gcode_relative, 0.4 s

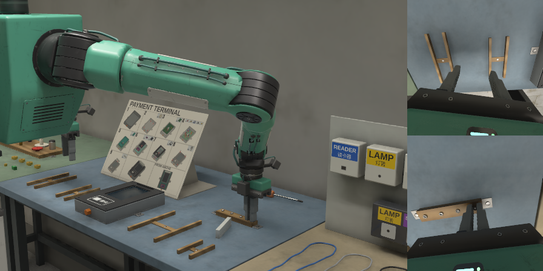R 543 -374 26, 0 0 -100, 0 -100 0, 8. L 366 287 121, 0 1 -100, -26 -97 -1, 60. Base. Camera -654 -1344 638, 70 68 -23, 70 -72 0

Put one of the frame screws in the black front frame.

T1 G91 G1 X-0.5 Y3.5 Z26.7 A0.0 B0.0 C-0.2 S0.0
